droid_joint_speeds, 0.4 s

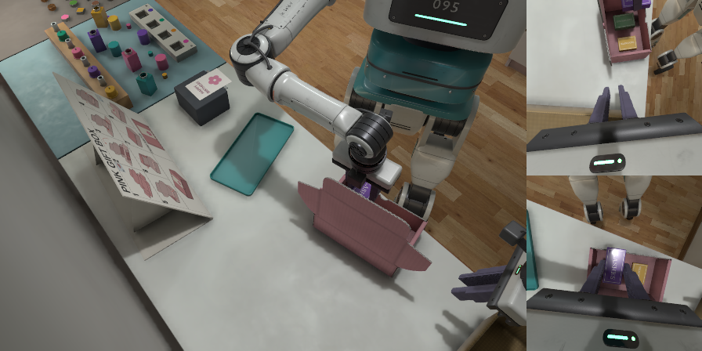R joints 78 20 -82 91 -89 95 -94, 416 -42 103, -20 6 -98, 27 96 0, 44. L joints 88 28 -84 51 -74 92 -81, 583 185 157, -13 -32 -94, -96 27 4, 21. Torso joints 353. Base. Camera 932 -30 910, -49 -25 -84, -39 92 -5

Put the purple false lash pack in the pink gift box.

[-0.07, 0.00, -0.05, -0.03, -0.07, -0.07, -0.04, 0.67, 0.00, 0.00, 0.00, 0.00, 0.00, 0.00, 0.00, 0.84, 0.000, 0.000, 0.000, 0.000]
